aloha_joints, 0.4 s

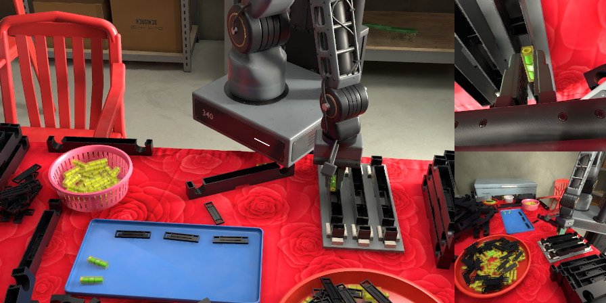R joints -71 25 133 -1 21 38, 165 308 73, 1 0 -100, 56 -83 0, 11. Torso joints 478. Base. Camera 1058 826 866, -60 -55 -58, -68 73 0
[-1.243, 0.438, 2.323, -0.009, 0.375, 0.655, 0.12, 0.478, 0.000, 0.000, 0.000]

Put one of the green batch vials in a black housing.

[-1.253, 0.492, 2.313, 0.013, 0.328, 0.576, 0.09, 0.478, 0.000, 0.000, 0.000]
